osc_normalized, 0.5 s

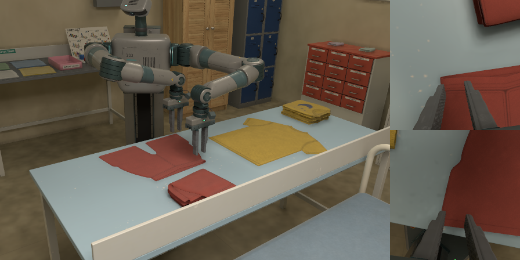R 315 176 49, 0 0 -100, 57 -82 0, 34. L 602 267 64, 0 0 -100, 57 -82 0, 34. Base. Camera 2051 92 779, -92 10 -39, 9 100 3

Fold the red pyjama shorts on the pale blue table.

[-0.007, -0.008, -0.092, 0.000, 0.000, 0.000, 0.47, -0.016, -0.005, -0.140, 0.004, -0.004, -0.003, 0.47, 0.000, 0.000, 0.000]
